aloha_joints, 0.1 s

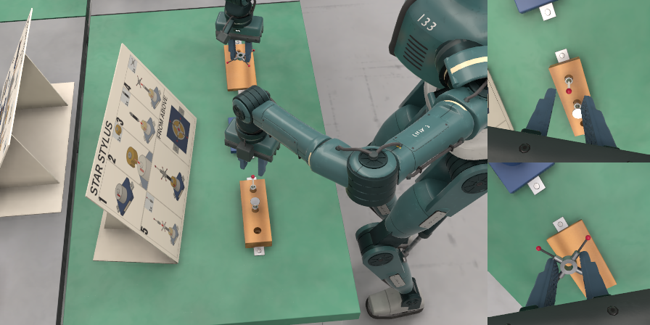R joints 91 37 -96 93 -89 84 -18, 494 -167 111, 0 0 -100, 96 -28 0, 28. L joints 98 41 -104 95 -85 80 113, 489 191 117, 0 0 -100, -87 50 0, 34. Torso joints 421. Base. Camera 536 1061 1310, -2 -59 -80, -100 6 -2
[1.703, 0.711, -1.821, 1.663, -1.487, 1.400, 1.980, 0.31, 1.590, 0.652, -1.683, 1.618, -1.558, 1.472, -0.319, 0.26, 0.421, 0.000, 0.000, 0.000]

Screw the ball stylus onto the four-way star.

[1.703, 0.711, -1.821, 1.663, -1.487, 1.400, 1.977, 0.31, 1.613, 0.533, -1.657, 1.583, -1.532, 1.509, -0.105, 0.23, 0.421, 0.000, 0.000, 0.000]
